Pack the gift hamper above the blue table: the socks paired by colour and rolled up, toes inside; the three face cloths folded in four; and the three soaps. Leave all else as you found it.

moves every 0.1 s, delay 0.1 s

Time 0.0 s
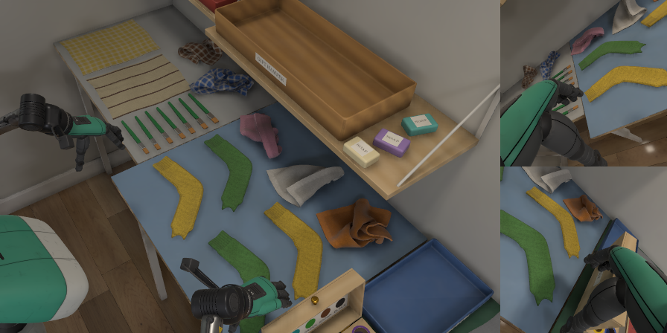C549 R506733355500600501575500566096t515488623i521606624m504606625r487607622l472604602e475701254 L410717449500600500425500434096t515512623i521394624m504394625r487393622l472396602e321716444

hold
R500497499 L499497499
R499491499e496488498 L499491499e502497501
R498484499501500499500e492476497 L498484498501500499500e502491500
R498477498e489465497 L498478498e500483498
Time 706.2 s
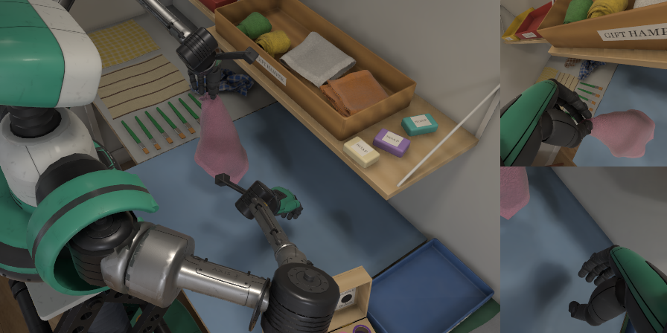C549 R518739416500600500560500580040t515519624i521574625m504574625r488575621l473577609e520656319 L482678462499600500498500400001t516457622i520441625m504442625r488446621l472445609e416612488

hold
hold
L500500500500500499500
hold
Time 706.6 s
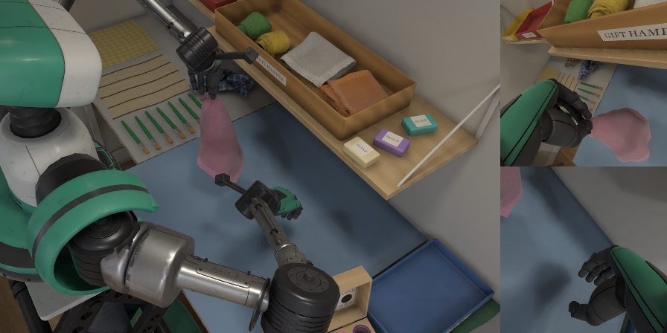C549 R518739416500600500560500580040t515519624i521574625m504574625r488575621l473577609e520656319 L482678462499600500498500400001t516457622i520441625m504442625r488446621l472445609e416612488

hold
hold
hold
hold
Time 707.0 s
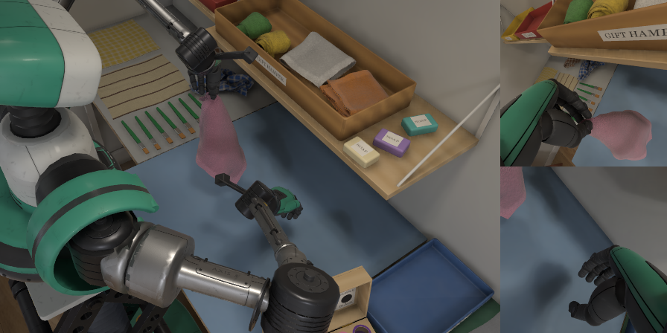C549 R518739416500600500560500580040t515519624i521574625m504574625r488575621l473577609e520656319 L482678462500600500498500400001t516457622i520441625m504442625r488446621l472445609e416612488

hold
hold
hold
hold
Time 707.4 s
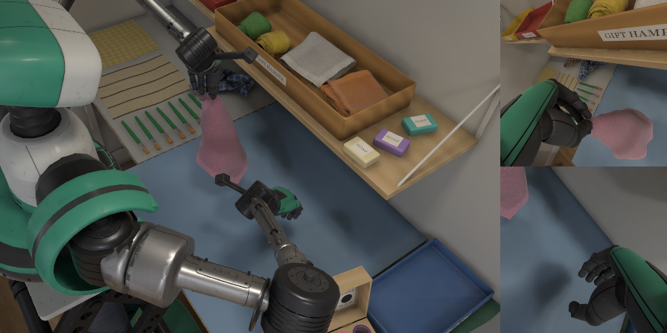C549 R518739416500600500560500580040t515519624i521574625m504574625r488575621l473577609e520656319 L482678462500600500498500400001t516457622i520441625m504442625r488446621l472445609e416612488

hold
hold
hold
hold
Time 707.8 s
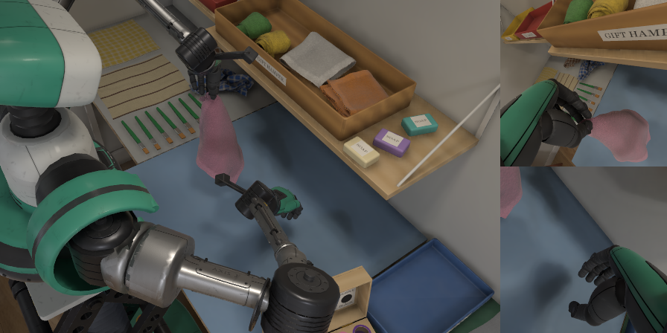C549 R518739416500600500560500580040t515519624i521574625m504574625r488575621l473577609e520656319 L482678462500600500498500400001t516457622i520441625m504442625r488446621l472445609e416612488

hold
hold
hold
hold
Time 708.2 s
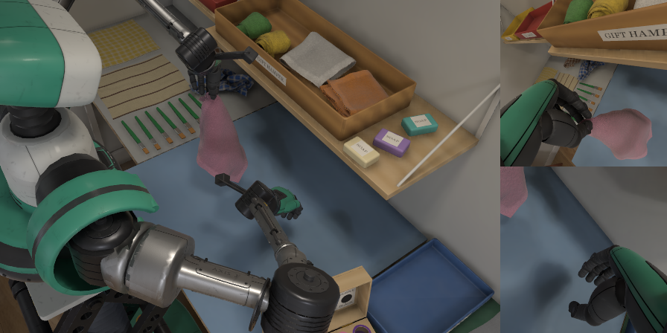C549 R518739416500600500560500580040t515519624i521574625m504574625r488575621l473577609e520656319 L482678462500600500498500400001t516457622i520441625m504442625r488446621l472445609e416612488

hold
hold
hold
hold
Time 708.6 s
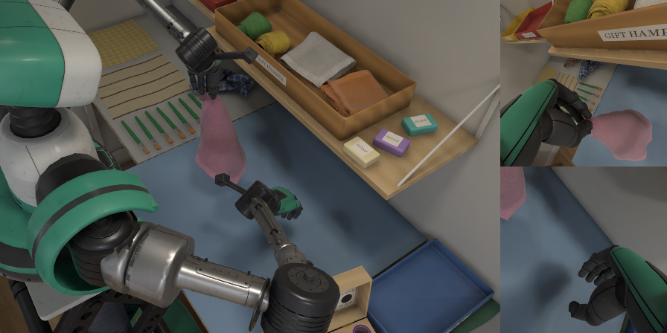C549 R518739416500600500560500580040t515519624i521574625m504574625r488575621l473577609e520656319 L482678462500600500498500400001t516457622i520441625m504442625r488446621l472445609e416612488

hold
hold
hold
hold
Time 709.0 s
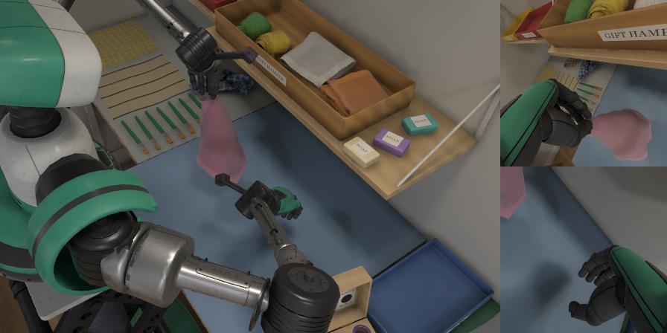C549 R518739416500600500560500580040t515519624i521574625m504574625r488575621l473577609e520656319 L482678462500600500498500400001t516457622i520441625m504442625r488446621l472445609e416612488

hold
hold
hold
hold
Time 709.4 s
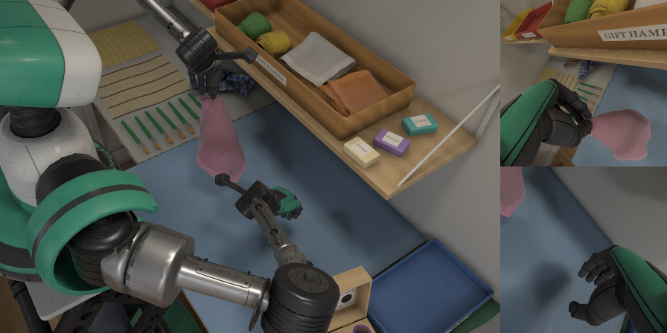C549 R518739416500600500560500580040t515519624i521574625m504574625r488575621l473577609e520656319 L482678462500600500498500400001t516457622i520441625m504442625r488446621l472445609e416612488

hold
hold
hold
hold
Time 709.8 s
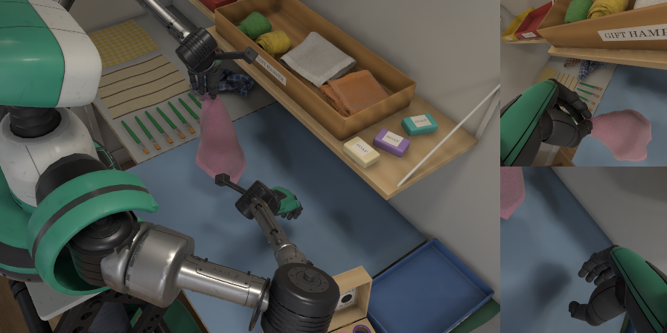C549 R518739416500600500560500580040t515519624i521574625m504574625r488575621l473577609e520656319 L482678462500600500498500400001t516457622i520441625m504442625r488446621l472445609e416612488

hold
hold
hold
hold
hold
